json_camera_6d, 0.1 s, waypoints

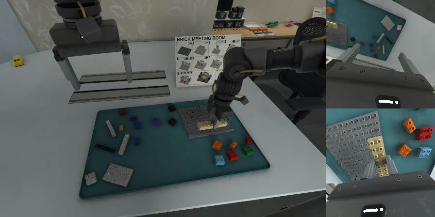R 226 62 663, 0 71 70, 20 69 -70, 30. L -142 -67 354, 0 71 70, -97 17 -18, 110. Base. Camera 582, 0 -71 -70
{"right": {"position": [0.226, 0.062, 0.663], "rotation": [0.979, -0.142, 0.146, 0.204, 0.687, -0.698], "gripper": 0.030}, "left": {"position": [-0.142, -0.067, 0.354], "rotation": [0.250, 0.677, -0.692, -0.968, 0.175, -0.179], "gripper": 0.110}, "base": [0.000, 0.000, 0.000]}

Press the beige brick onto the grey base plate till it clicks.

{"right": {"position": [0.226, 0.085, 0.685], "rotation": [0.979, -0.142, 0.146, 0.203, 0.686, -0.698], "gripper": 0.000}, "left": {"position": [-0.142, -0.067, 0.354], "rotation": [0.250, 0.677, -0.692, -0.968, 0.175, -0.178], "gripper": 0.110}, "base": [0.000, 0.000, 0.000]}
